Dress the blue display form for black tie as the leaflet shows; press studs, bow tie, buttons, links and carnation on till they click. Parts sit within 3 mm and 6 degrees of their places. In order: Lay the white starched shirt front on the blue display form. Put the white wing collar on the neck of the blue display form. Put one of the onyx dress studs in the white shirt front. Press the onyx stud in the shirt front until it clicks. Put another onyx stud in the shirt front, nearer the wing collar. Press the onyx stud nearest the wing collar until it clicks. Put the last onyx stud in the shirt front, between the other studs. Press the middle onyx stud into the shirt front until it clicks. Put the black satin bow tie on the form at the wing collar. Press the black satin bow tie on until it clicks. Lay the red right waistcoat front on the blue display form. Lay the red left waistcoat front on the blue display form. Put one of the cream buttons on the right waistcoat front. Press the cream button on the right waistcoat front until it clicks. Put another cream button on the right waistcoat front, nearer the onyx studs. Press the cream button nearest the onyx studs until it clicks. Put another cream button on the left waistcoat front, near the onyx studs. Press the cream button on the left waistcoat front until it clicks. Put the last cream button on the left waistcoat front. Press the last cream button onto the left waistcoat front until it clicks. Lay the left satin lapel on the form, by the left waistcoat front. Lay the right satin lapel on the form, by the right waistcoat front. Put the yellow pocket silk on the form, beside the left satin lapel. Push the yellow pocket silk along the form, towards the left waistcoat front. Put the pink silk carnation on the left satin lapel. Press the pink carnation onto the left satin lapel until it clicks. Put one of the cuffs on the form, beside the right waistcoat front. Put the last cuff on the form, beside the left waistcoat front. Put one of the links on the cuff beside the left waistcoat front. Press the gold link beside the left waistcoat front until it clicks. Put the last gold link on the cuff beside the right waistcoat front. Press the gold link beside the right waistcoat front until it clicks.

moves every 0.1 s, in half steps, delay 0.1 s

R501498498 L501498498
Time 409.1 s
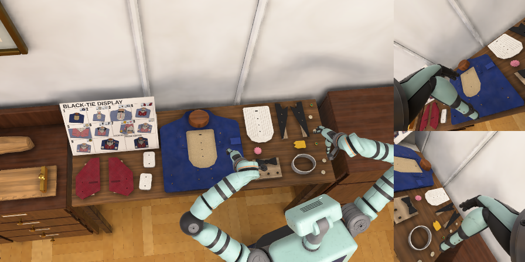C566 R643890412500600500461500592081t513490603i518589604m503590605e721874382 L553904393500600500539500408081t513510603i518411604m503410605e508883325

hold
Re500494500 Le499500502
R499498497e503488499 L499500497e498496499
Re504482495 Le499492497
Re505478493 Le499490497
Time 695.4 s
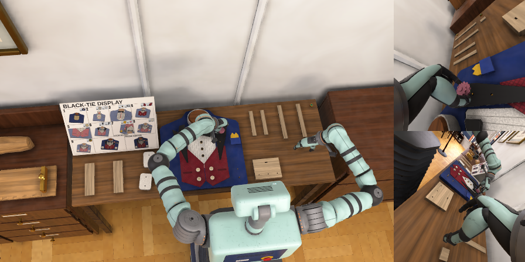C566 R638940423500600499401500510041t513503604i512576605m506536563e692904359 L544957455502600502419503442018t513482605i513440605m506463556e473903390

L497514496
L498512498498500498500
L498508498
L498506498
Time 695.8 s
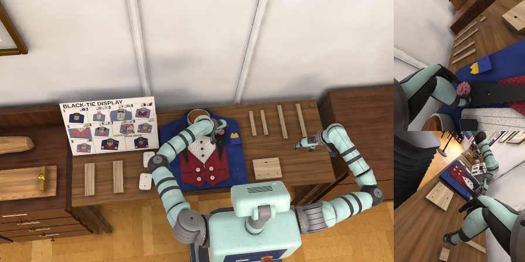C566 R637940423500600499401500510041t513503604i512576605m506536563e692904359 L544960454505600500419504441018t513482605i513440605m506463556e473906389

L498504498
L498502498
hold
hold
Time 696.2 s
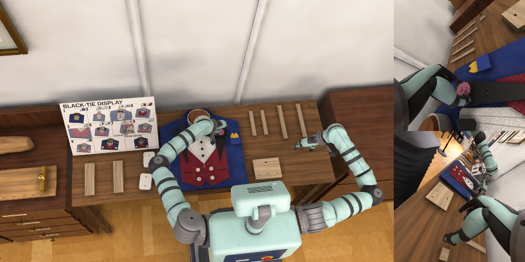C566 R638940423500600499401500510041t513503604i512576605m506536563e692904359 L544962455505600500419504441018t513482605i513440605m506463556e473906389

hold
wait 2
Lt501497500i500503500
Lt501500500i500501500
Lt500501500i500499500
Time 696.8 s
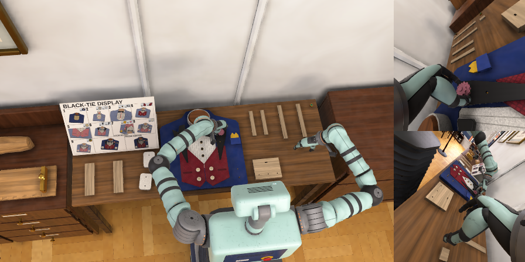C566 R638940423500600499401500510041t513503604i512576605m506536563e692904359 L544962455505600500419504441018t513482605i513440605m506463556e473907389

Lt499502500i500498500
Lt499502500i500497500
Lt500503500i500497500
Lt500504500i500497500m500500502
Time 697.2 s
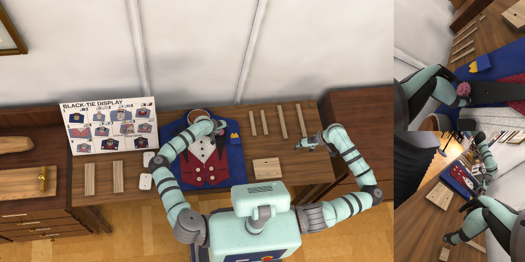C566 R638940423500600499401500510041t513503604i512576605m506536563e692904359 L544962455505600500419504441021t513484605i513437606m506463556e473907389

Lm500501504
Lm500500505
hold
L498492496m500500503
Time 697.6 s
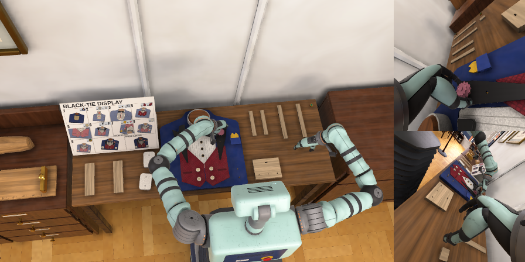C566 R638940423500600499401500510041t513503604i512576605m506536563e692904359 L544962455505600500419504441026t513487605i513435606m506463560e473907389

L498484496
L498476498
L498474498
L506478503
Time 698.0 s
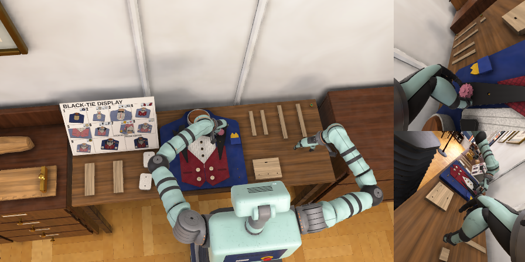C566 R638940423500600499401500510041t513503604i512576605m506536563e692904359 L544959454505600500419504441026t513487605i513435606m506464562e473905389

L517484512
L524492515
L525496513
L515500510
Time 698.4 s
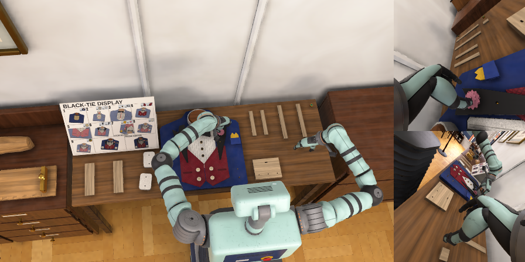C566 R638940423500600499401500510041t513503604i512576605m506536563e692904359 L549957457505600500419504441026t513487605i513435606m506464562e476904391

L504506502
L498508498
L498508498
L498514498
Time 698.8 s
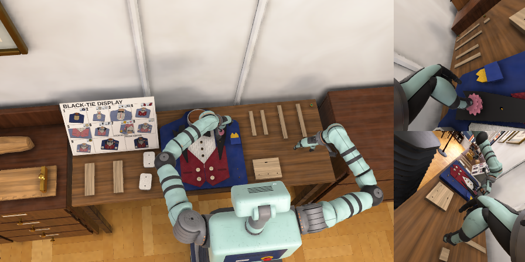C566 R638940423500600499401500510041t513503604i512576605m506536563e692904359 L550958458505600500419504441026t513487605i513435606m506464562e479905392

L498516498
L496518498t500499500
L496520500
hold
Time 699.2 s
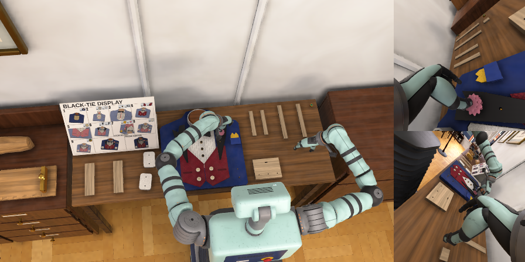C566 R638940423500600499401500510041t513503604i512576605m506536563e692904359 L550958458504600500419504441026t512488604i513435606m506464562e480905392

hold
hold
L496504498t500505501i500494500
L494490497t500512501i500488500
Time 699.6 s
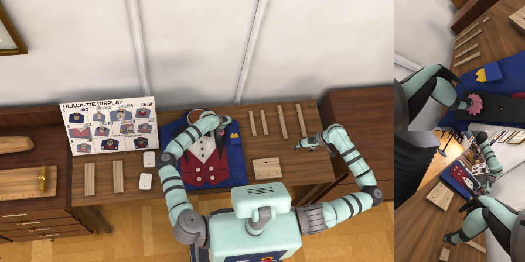C566 R638940423500600499401500510041t513503604i512576605m506536563e691904359 L550958458504600500419503441026t513487604i513434606m506464562e481905392

L483478492502504498500t500518500i500487500
L464470482502506498500
L441480471502510498500t500505499
L424494463502514500500e437498470
